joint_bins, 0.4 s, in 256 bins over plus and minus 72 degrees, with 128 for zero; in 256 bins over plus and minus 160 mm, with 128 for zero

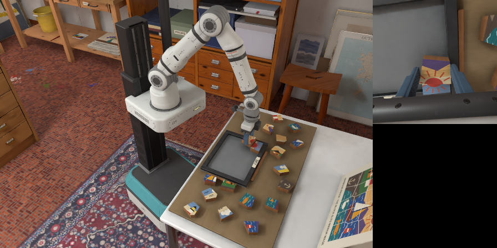R joints -20 36 120 1 24 4, 481 154 67, 0 0 -100, -27 96 0, 52. Torso joints 479. Base. Camera 1089 -761 1078, -58 50 -65, 68 73 -4

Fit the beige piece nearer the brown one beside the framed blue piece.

128 132 128 128 124 128 95 128 128 128 128
